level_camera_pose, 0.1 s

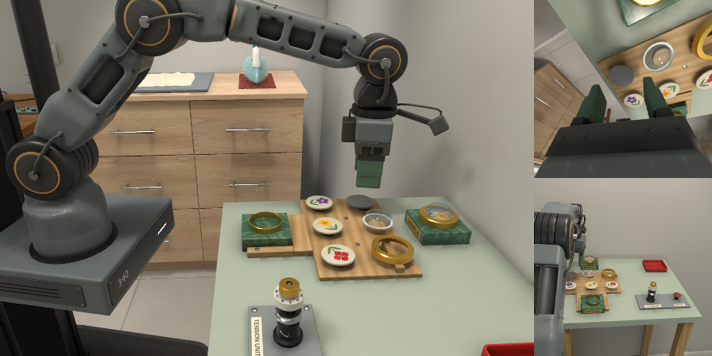R 171 276 613, 1 100 1, -17 1 -98, 58. Base. Camera 356, 0 42 91, 100 0 0
R543569403501600501483501402058 B500500500

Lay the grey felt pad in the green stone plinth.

R543571403501600501483501402055
